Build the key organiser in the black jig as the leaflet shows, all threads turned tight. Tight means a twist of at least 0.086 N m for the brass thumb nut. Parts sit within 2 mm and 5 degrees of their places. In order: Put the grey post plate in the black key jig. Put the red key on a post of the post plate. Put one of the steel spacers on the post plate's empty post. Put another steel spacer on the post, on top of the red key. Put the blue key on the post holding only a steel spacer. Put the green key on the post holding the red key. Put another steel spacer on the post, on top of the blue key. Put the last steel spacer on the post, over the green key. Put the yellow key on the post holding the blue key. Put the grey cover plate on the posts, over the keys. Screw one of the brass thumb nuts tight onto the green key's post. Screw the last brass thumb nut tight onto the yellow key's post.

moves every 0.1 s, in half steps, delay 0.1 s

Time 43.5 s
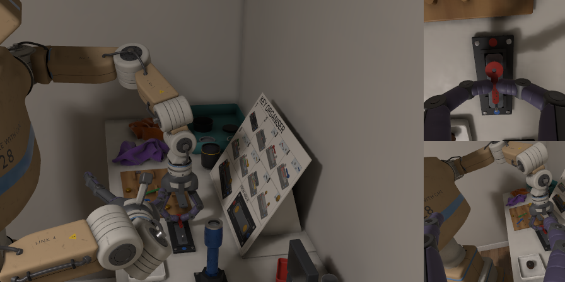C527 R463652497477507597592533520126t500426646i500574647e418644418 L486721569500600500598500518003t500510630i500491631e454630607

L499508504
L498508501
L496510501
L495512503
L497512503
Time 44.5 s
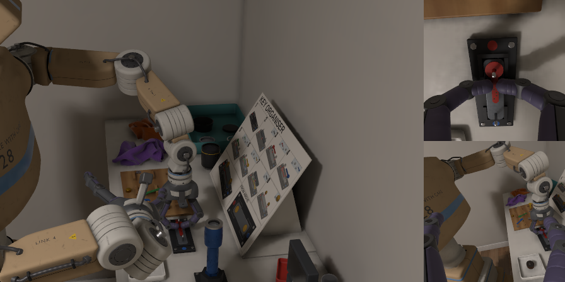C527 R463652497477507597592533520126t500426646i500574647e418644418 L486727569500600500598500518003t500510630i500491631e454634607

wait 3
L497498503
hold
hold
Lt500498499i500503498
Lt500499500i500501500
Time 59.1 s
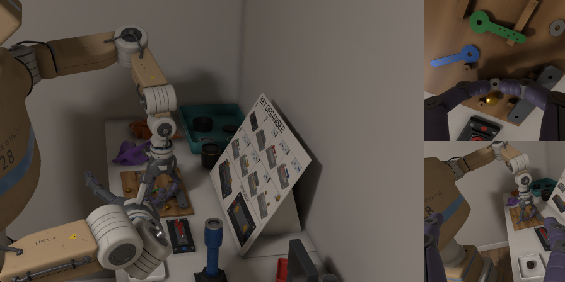C527 R463652497477507597592533520126t500426646i500574647e419644418 L473726601500600500575500567009t500514630i500488630e449627640

L498490501
L501480498500502500500
L507468483500510500500
L515460467500520500500
L524464444500534500500
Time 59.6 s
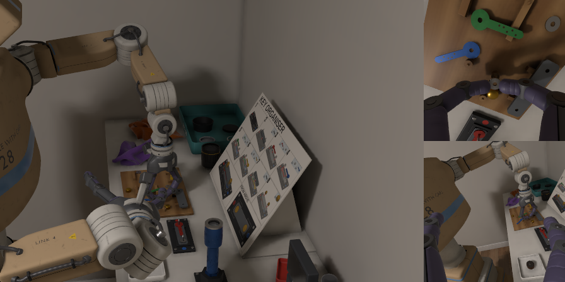C527 R463652497477507597592533520126t500426646i500574647e418644418 L474722599500600500578500563009t500514630i500488630e449624637

L531476424500544500500
L535488416500548500500
L534498420500546500500
L528506437498538499500
L518510457499526498500
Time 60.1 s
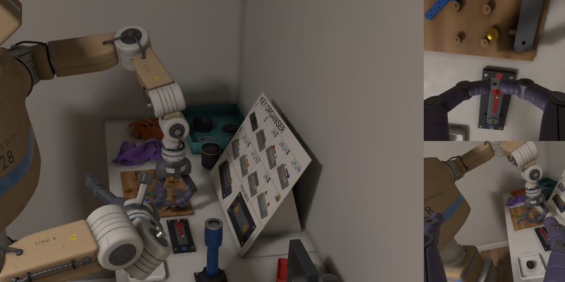C527 R463652497477507597592533520126t500426646i500574647e419644418 L483718578499600500596501526009t500514630i500488630e453623615

L507512481499512498500
L502510494
L498504499500502500500
hold
hold
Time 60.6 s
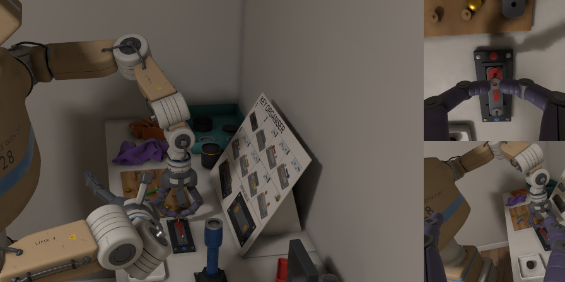C527 R463652497477507597592533520126t500426646i500574647e418644418 L485721574500600500598500517009t500514630i500488630e454625610

hold
hold
hold
L497502503
L497506503
L497508503
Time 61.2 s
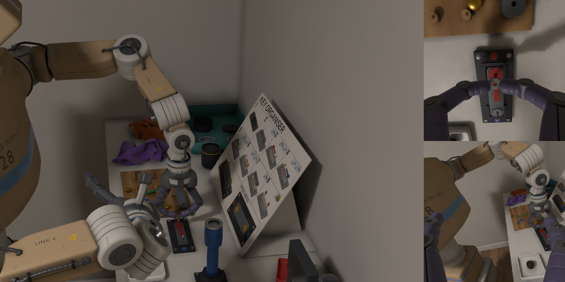C527 R463652497477507597592533520126t500426646i500574647e418644418 L485722574500600500598500517009t500514630i500488630e454626611

L498510501e502506492
L498510501e501508490
L498510501e502510492
L497510503e502510494
L497510503e502510494
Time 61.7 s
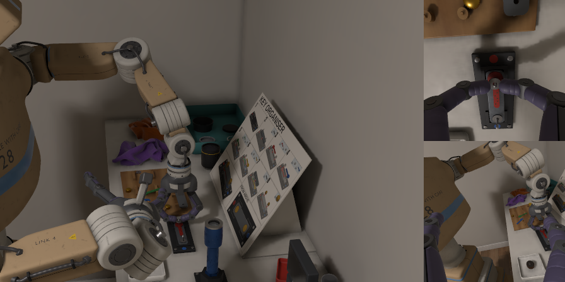C527 R463652497477507597592533520126t500426646i500574647e418644418 L485725574500600500598500517009t500514630i500488630e454627610

L497508503e502508494
L498504501
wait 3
Lt500499499i500502499
Lt500501500i500501500
Lt500502500i500498500
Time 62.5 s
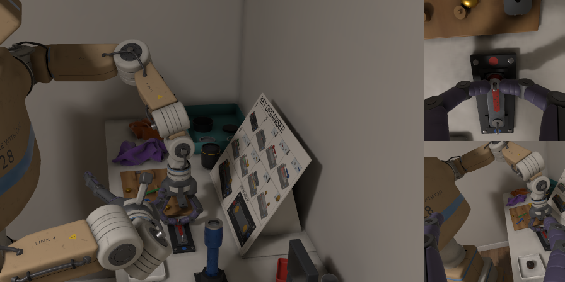C527 R463652497477507597592533520126t500426646i500574647e418644418 L485727574500600500598500517009t500514630i500488630e454628609

Lt500503500i500497500
Li500496500
hold
hold
hold
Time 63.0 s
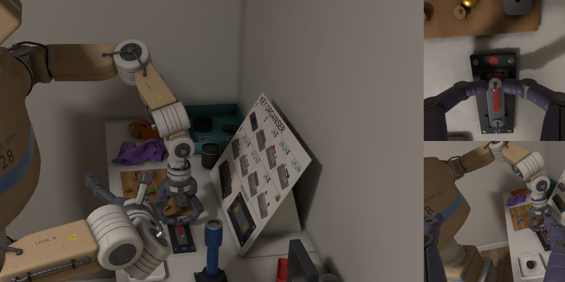C527 R463652497477507597592533520126t500426646i500574647e418644418 L485727574500600500598500517016t500517630i500484630e454628609

L497492503
L497482503
L495470505497492497500
L489458511491478494500
L477456523486458492500
L466468532478436490500
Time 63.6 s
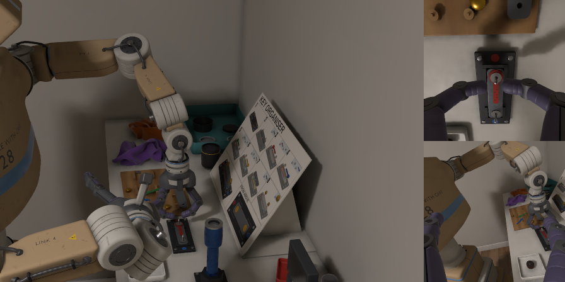C527 R463652497477507597592533520126t500426646i500574647e418644418 L484720575503600496596498529016t500517630i500484630e453623620

L458484538471418492500
L455494542466408495500e468524616
L453498543465406501500e460528607
Re505498504 L451498543461406506500e449532604
L453500543462406510500e446532593
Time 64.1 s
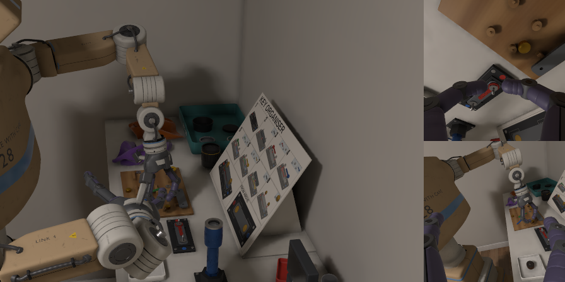C527 R463652497477507597592533520126t500426646i500574647e418643418 L474716585519595477546512588016t500517630i500484630e443629651

L453500541466408518500e448528575
L456496540468408525500e451514557
L456498540474412528500
L456500540476412529500
L459504535478420527500
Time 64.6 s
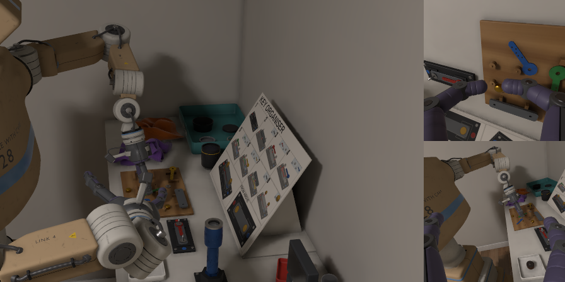C527 R463652497477507597592533520126t500426646i500574647e419644418 L462717596526592470460539583016t500517630i500484630e430634668

L467510530482436522500
L476510520488456515500
L487508511494476509500
hold
L498500499499498502500
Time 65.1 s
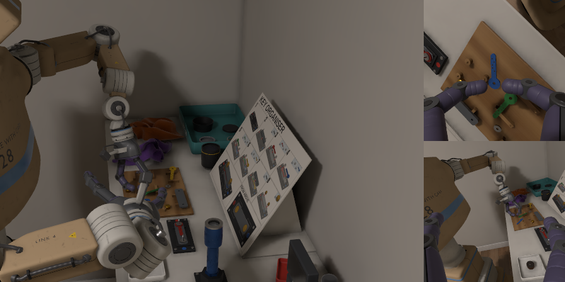C527 R463652497477507597592533520126t500426646i500574647e419644418 L456719602526592470424538552016t500517630i500484630e424636672

hold
hold
hold
L501502496511502507500t500498500i500501500
L505508491521502516500t500496499i500503499
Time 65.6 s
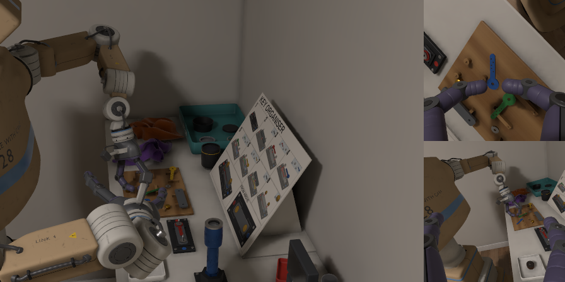C527 R463652497477507597592533520126t500426646i500574647e419644418 L456720602523593472423535553016t500516630i500484630e426636670

L510516486529502522500t500497500i500503500
L511520484534502526500t500498499i500502499e592478392
L510522486532500525500t500501500i500499500
L507520489526500519500t500499499i500502499
L502516494514500510500t500501501i500499501
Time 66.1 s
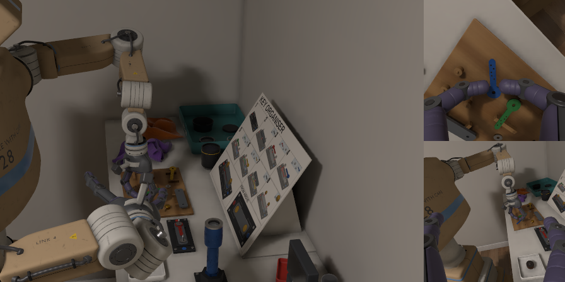C527 R463652497477507597592533520126t500426646i500574647e419644418 L458726599501600498419502559011t500514629i500486630e446632646

L498512499505500504500t500499500i500503500
L497508503t500498499i500503499
L498504501t500500501i500500501
Lt500500501i500499501
hold
